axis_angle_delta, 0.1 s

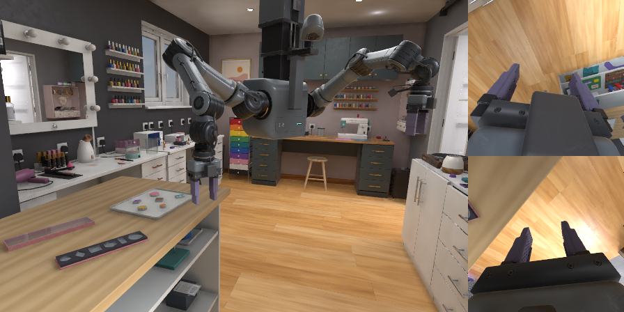R 220 -591 103, 0 0 -100, 7 100 0, 54. L 592 49 311, 0 0 -100, 0 -100 0, 94. Base. Camera 914 -1077 401, -74 65 -19, 66 75 2

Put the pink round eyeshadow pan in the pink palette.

right position: -4.8 -2.1 -0.8; rotation: 0.00 0.00 -1.00 1.0
left position: 0.0 0.0 0.0; rotation: 1.00 0.04 0.04 0.1
base: 0.0 0.0 0.0
